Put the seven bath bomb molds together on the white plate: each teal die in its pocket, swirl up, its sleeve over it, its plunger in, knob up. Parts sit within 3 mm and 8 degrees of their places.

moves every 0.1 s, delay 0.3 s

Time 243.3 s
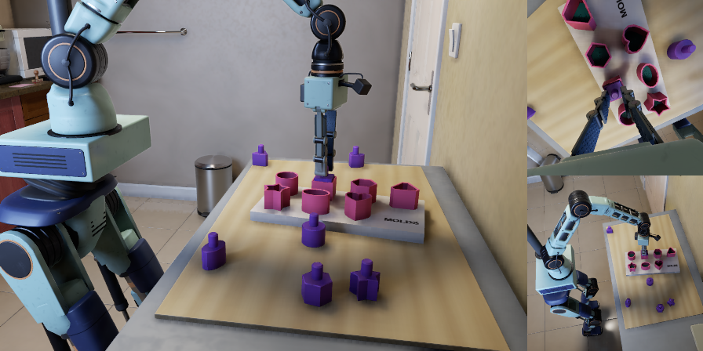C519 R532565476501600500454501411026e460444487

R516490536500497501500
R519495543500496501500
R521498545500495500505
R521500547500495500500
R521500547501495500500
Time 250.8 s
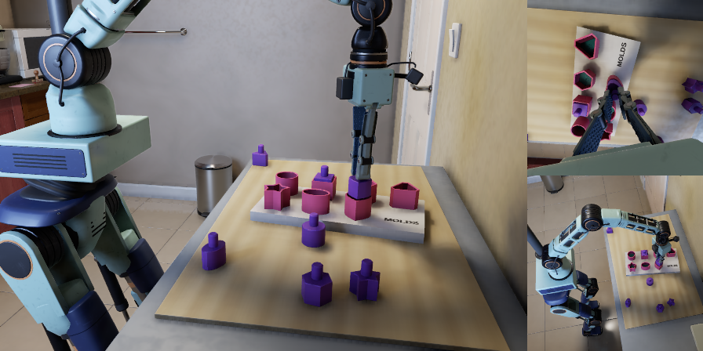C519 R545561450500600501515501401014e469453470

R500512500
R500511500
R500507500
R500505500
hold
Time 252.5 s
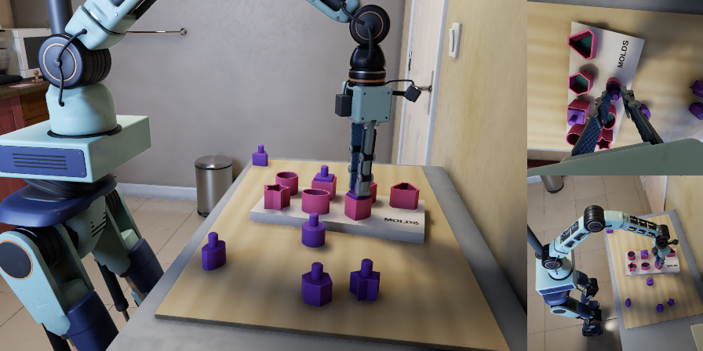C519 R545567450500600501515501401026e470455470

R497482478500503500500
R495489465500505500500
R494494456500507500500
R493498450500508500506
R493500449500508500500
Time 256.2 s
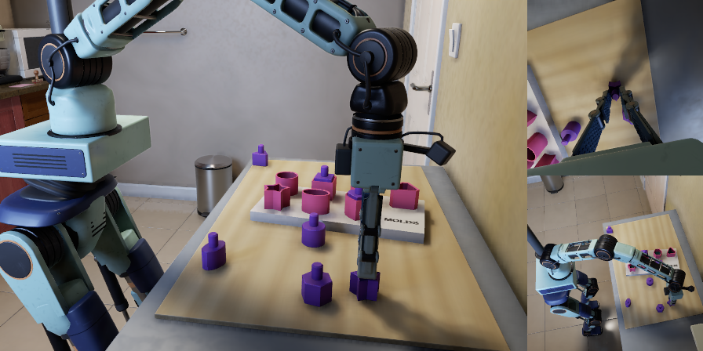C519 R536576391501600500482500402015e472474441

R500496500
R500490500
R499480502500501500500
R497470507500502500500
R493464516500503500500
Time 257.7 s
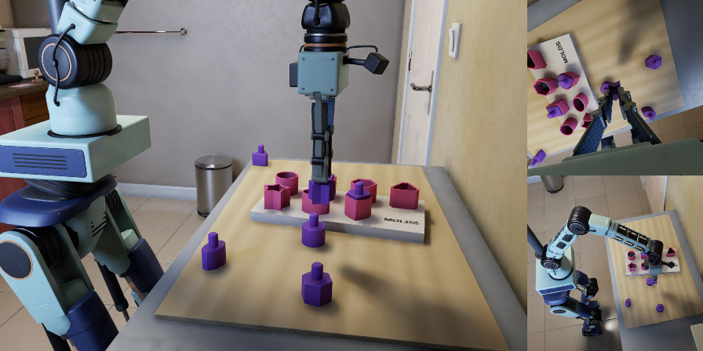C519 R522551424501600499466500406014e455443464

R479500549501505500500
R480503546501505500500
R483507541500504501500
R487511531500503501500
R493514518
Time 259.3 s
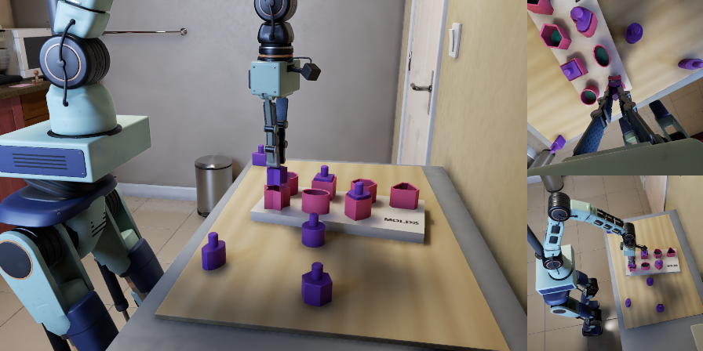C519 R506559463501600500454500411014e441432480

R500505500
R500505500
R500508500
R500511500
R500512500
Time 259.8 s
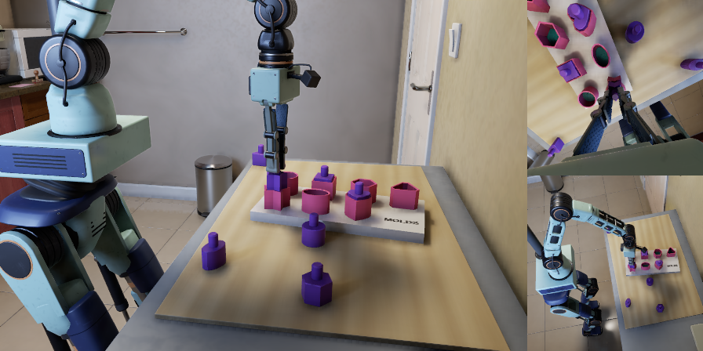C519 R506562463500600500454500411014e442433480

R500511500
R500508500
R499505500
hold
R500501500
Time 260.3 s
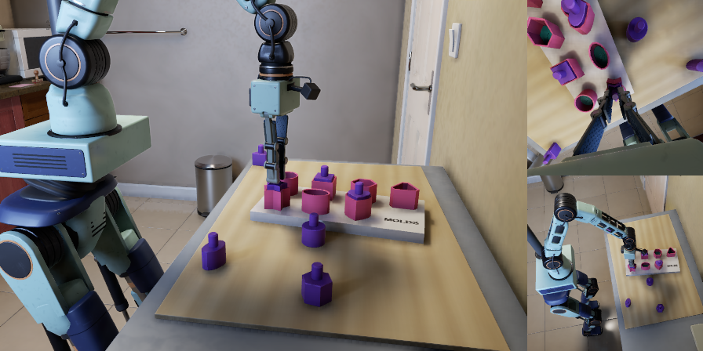C519 R506567463500600500454500411014e446435480

R500501500500499500500
hold
hold
R500501500500500500512
hold
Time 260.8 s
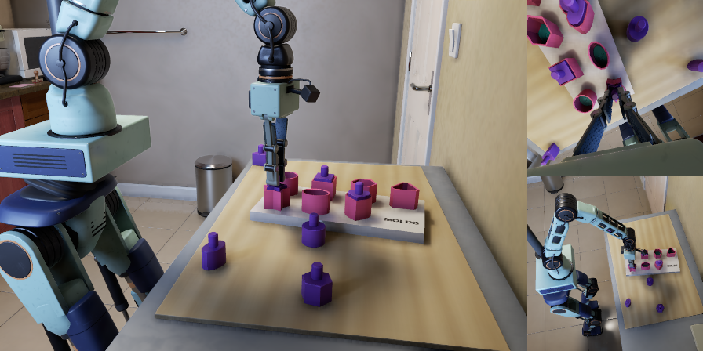C519 R506568463501600500455501411014e446435479

hold
hold
R500499500
R500493500
R500486500
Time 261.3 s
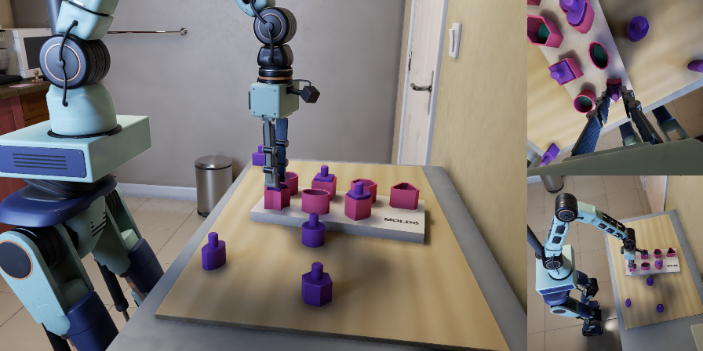C519 R506568463501600500455501411026e447435479

R499479498
R497477494500499500500
R491480482500495500500
R484486469500490500500
R479493459500486501500
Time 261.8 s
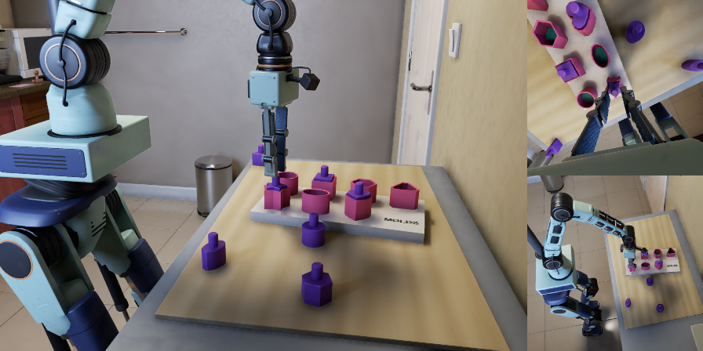C519 R505560462501600500456501410026e441432480

R476497454500484501506
R475500452500483501500
R474501452500482500500
R474503452499482500500
R475506453499483500500
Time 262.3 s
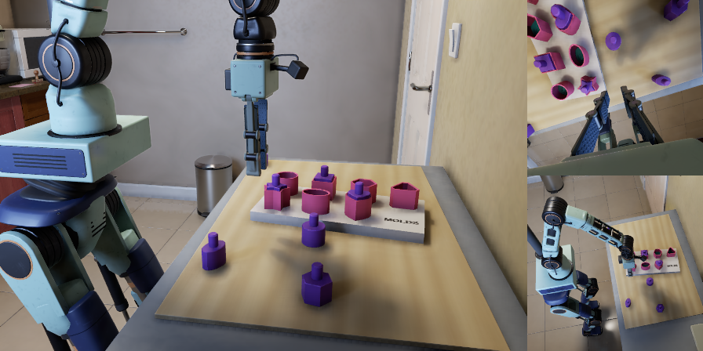C519 R494556440500600500480501402032e435430473

R477513456499484501500
R480519461499485501500
R488521476499490500500e512508485
R494519490499495500500
R499513498
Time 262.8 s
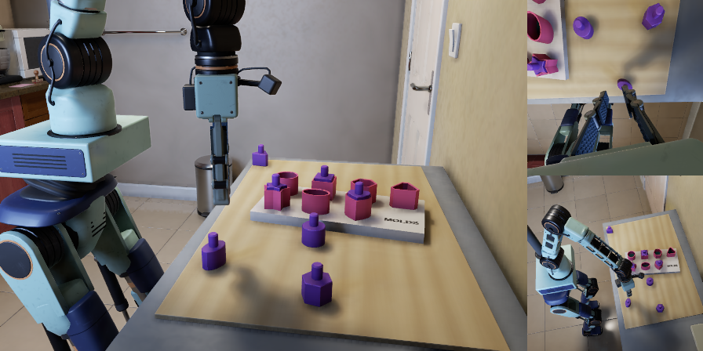C519 R481561415500600500511500401032e435433462

R500508499
R500504500
hold
hold
R500500500
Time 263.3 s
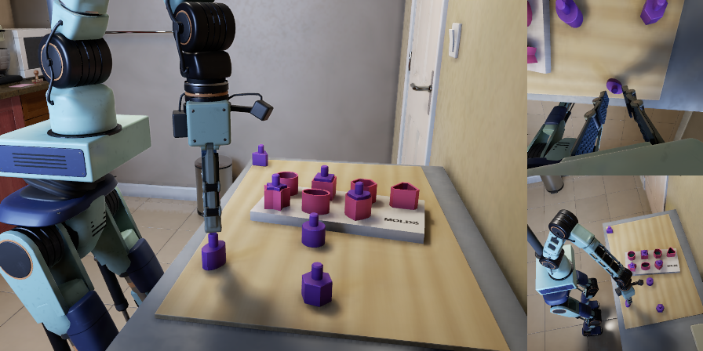C519 R479568413500600500515500401032e439435459

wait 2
R500506500
R500512500501500500500
R500516500
R500516500
R500511501
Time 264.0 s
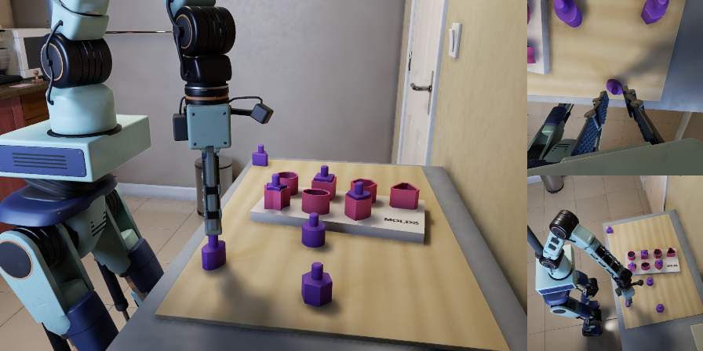C519 R479570413500600500515500401032e440436458

R500506501
R500502500
hold
hold
R500500500500500500468
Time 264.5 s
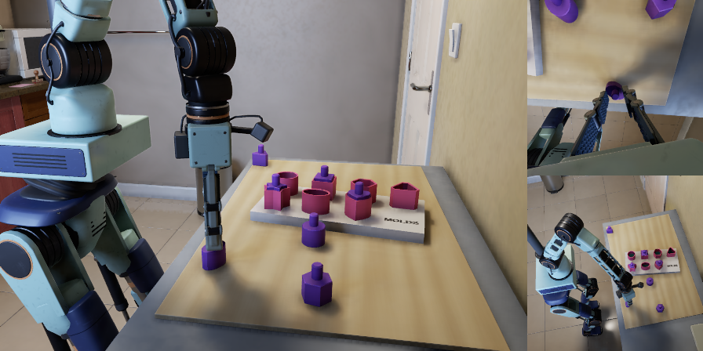C519 R480576413500600500515500401032e443438455

hold
hold
hold
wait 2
R500497500
R500490500500501500500
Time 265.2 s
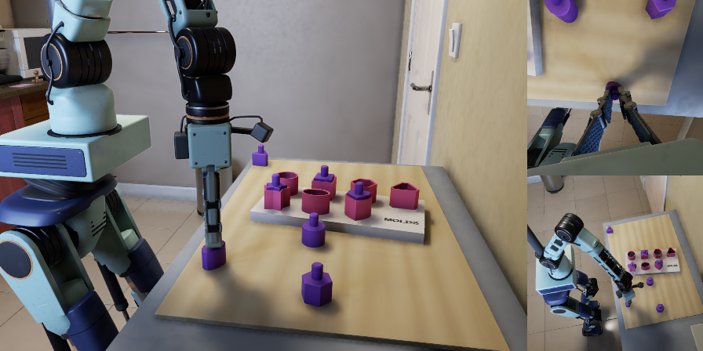C519 R480576413500600500515500401014e443438455

R501480501500504500500
R504472504500509500500
R508468508500514500500
R512468511500517500500
R516473515500519500500
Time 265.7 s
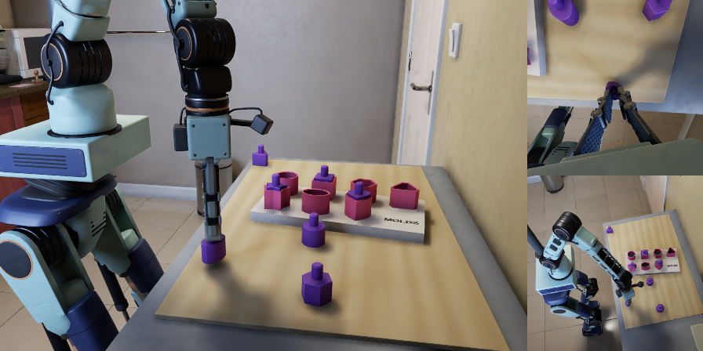C519 R480570413501600500511500401014e439435459

R521478519500519500500
R524483522500519500500
R525487523500519500500
R525491524501519500500
R527494525501519500500
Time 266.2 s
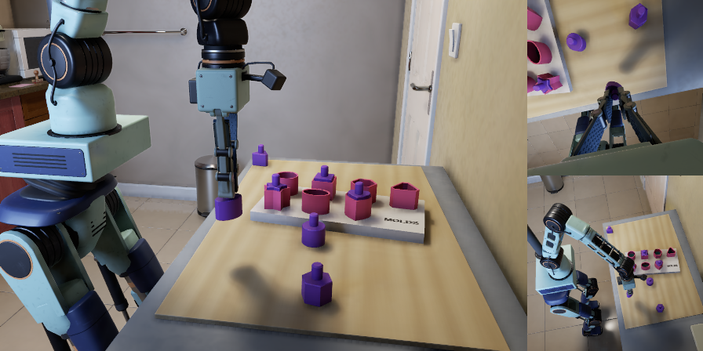C519 R488555421501600500478500403014e436432469

R527498525500519500500
R527500525500519499500
R526500525500518499500
R527499525500519499500
R527500525500519499500
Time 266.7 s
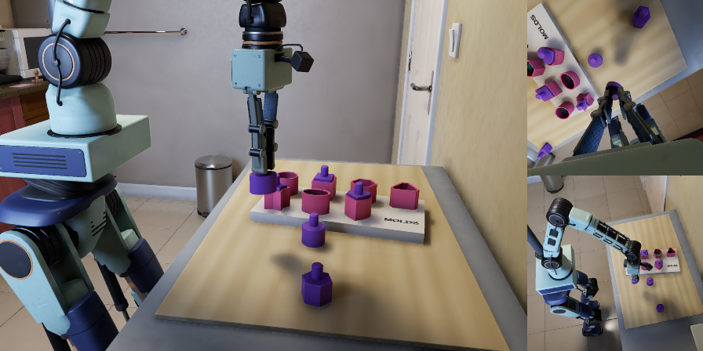C519 R502551435500600500445500417014e441433474

R527501526500519499500
R526503525500518500500
R525506524501517500500
R521510520501514499500
R514513512500507499500
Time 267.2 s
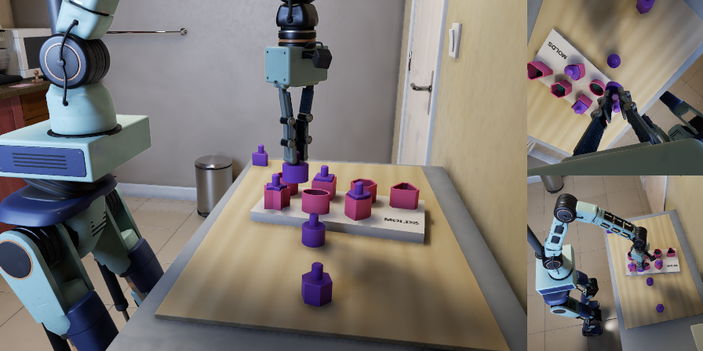C519 R517551449501600500419500441014e449436480

R507512506500503499500
R503509502
R500505501
R499502500
hold
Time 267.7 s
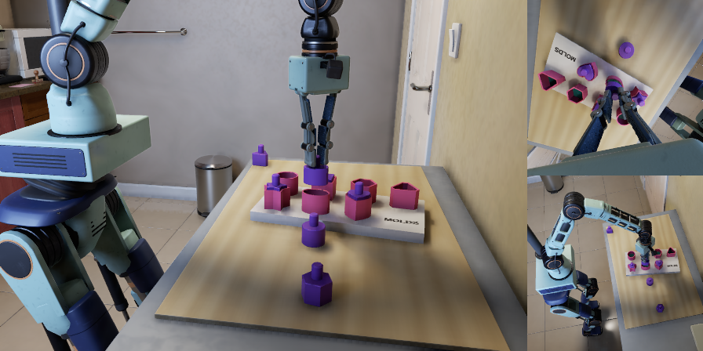C519 R525557456501600500410501456014e456440483

hold
hold
R500503499500499501500
R500506498501499501500
R500507499
R500505499
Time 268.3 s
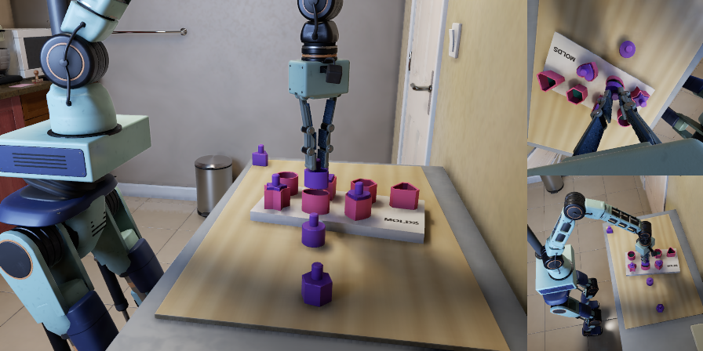C519 R525558456501600500410501456014e456440483

R500505500
R500506500
R500508500
R500510500
R500512500
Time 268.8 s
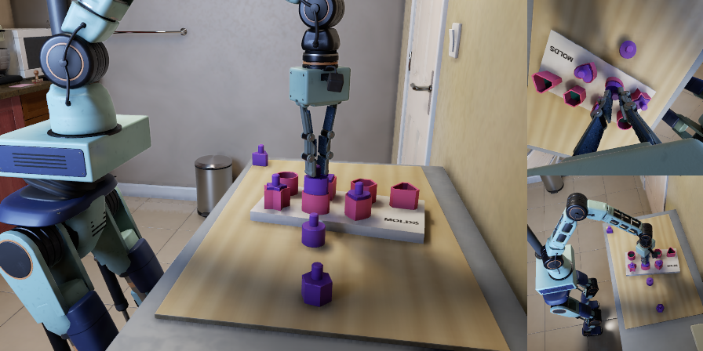C519 R525561456500600501411501455014e458442482

R500511501
R500508501
R500505500
hold
hold
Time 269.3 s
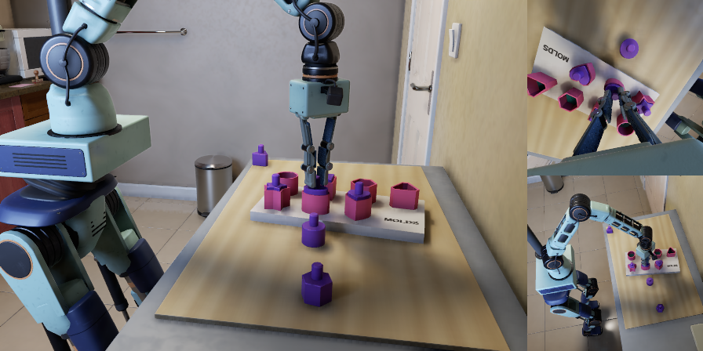C519 R525567456500600501411501455014e461444481

R500501500500500500512
hold
hold
hold
R500499500
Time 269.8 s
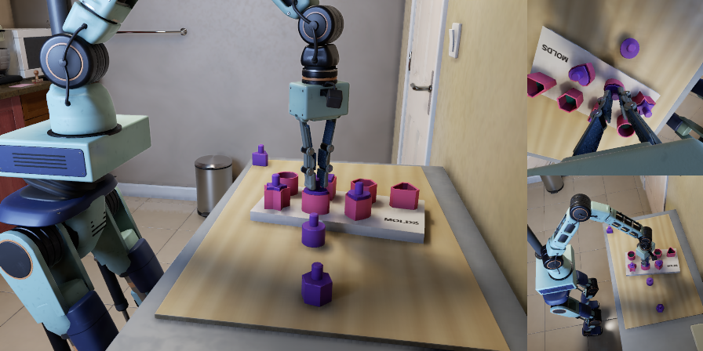C519 R525568456501600501411501455023e461444481

R500494500
R500487499
R500481496500499500500
R499479491500498500500
R498483477500495500500
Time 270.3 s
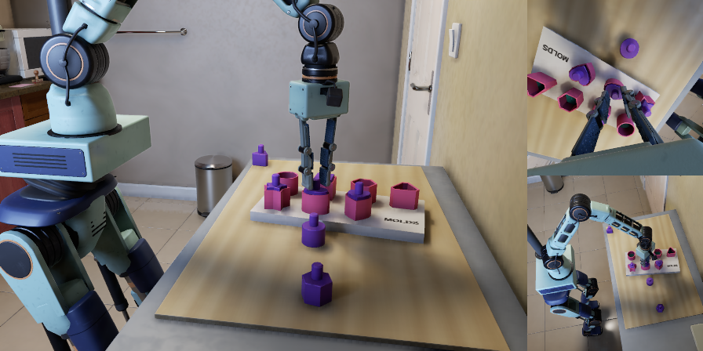C519 R525565456501600501411501455026e459443481

R496489462500490500500
R495494451500487501500
R494498448500486501506
R495500447500486500500
R495500447500486500500
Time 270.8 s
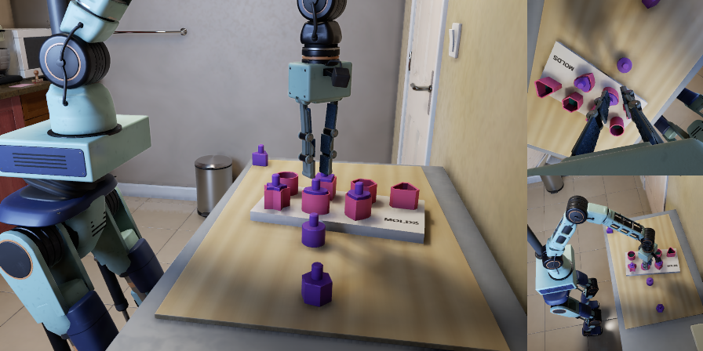C519 R524557441500600501418501443026e457442475

R495500447499485500500
R495501448499485500500
R495503447499485500500
R495505448500486500500
R496511453500487500500
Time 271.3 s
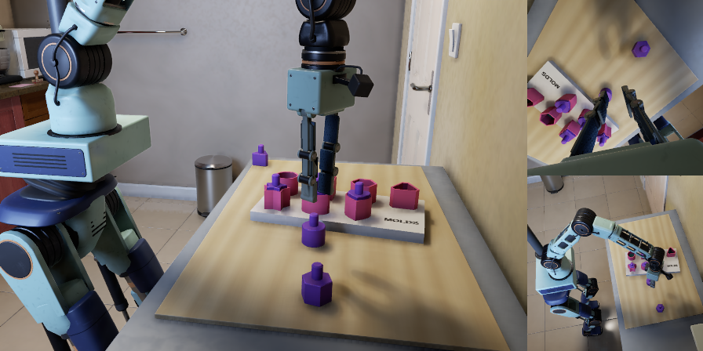C519 R521557412500600501436500423032e459448459

R496517460499489499500
R498519475499493499500
R499517490499497500500
R500512498
R500507499
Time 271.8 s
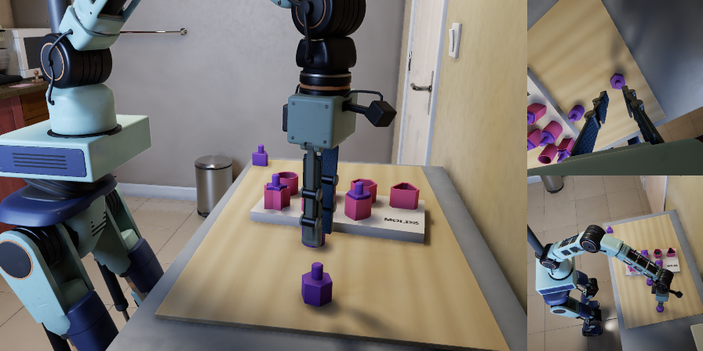C519 R518564389500600501454501411032e461458444

R500502500
R500501500
hold
hold
R500506501500500499500
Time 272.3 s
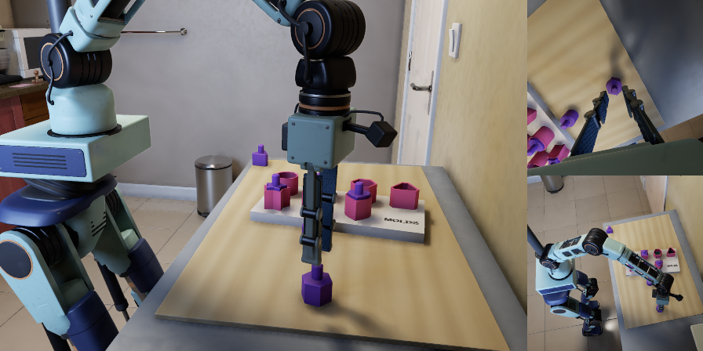C519 R518568388500600500455500411032e462459444

R500512501
R500516501500501499500
R500517500
R500513500
R500507500
hold
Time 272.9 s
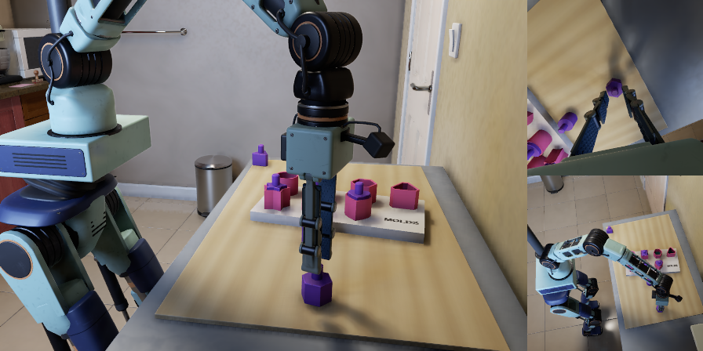C519 R518573388501600500454500411032e463461442

hold
hold
R500500500500500500467
hold
hold
hold
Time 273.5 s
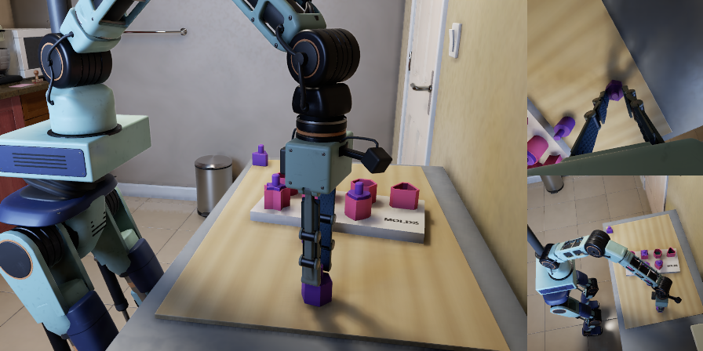C519 R518576388501600500454501411032e464462442

hold
hold
R500497500
R500490500
R501480502500499500500
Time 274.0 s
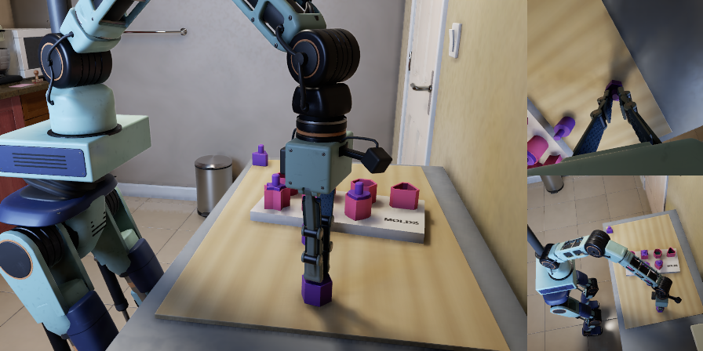C519 R518576388501600500454501411015e464462442

R503469506
R506463515
R510461525501499500500
R514466534
R517473540500498501500
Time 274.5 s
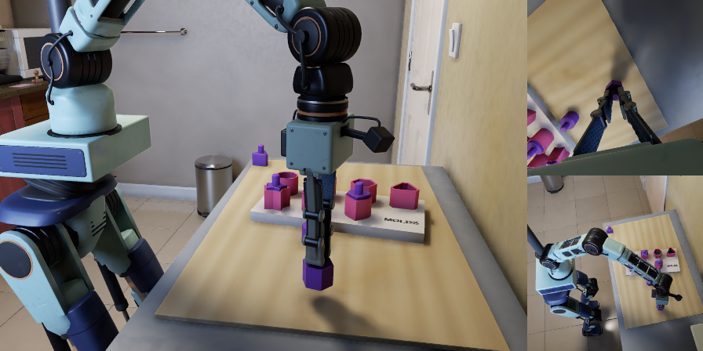C519 R519565390502600500455500411014e461456446

R519481545500498501500
R519488546
R519492548501499500500
R519495548501498500500
R520497549
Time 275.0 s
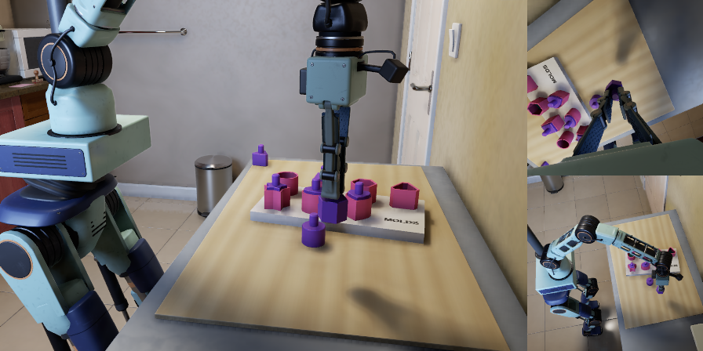C519 R528550411501600500458500409014e460449459

R520500549500499500500
R520501548500498500500
R520500548
R520501549501499499500
R520503549501498499500e509506522
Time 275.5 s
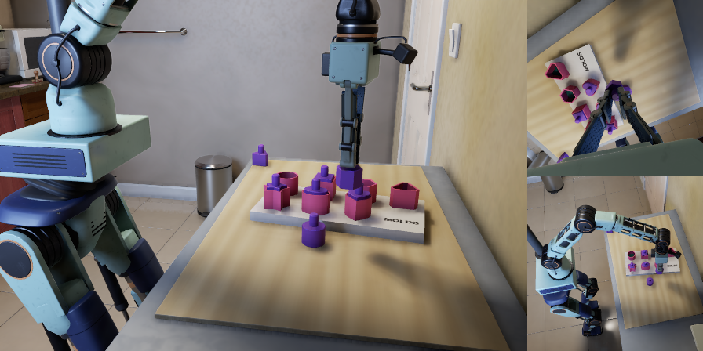C519 R538549437501600500460501408014e463448470

R518507545e511508521
R517512541500499500500e512510517
R512516530500499500500
R507517516
R502514505
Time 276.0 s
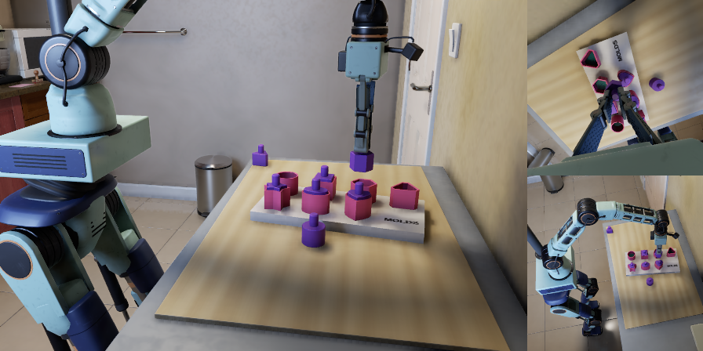C519 R549551463501600501462501407014e469451480

R500509500
R500504500
R500502500
hold
hold
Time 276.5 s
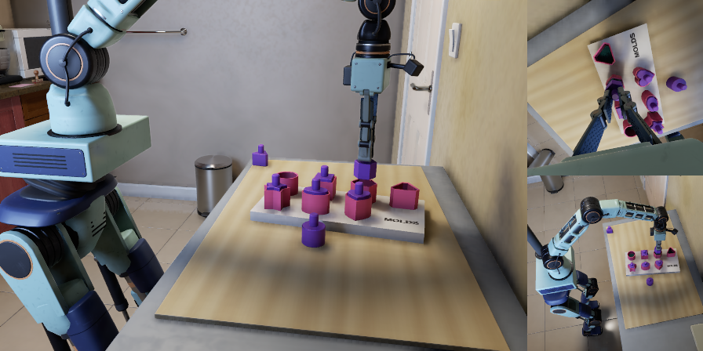C519 R551558469501600501463501407014e471454482

hold
R499501500498500500500
R499503500497501500500
R499504501
R500505501
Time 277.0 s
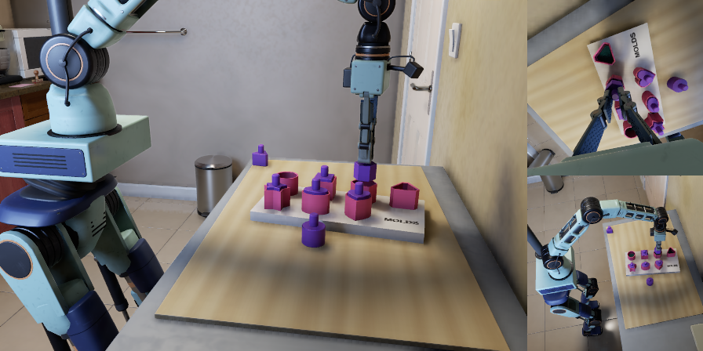C519 R551559469501600500463501407014e471454482

R500506500
R500506500
R500508500
R500510500
R500512500
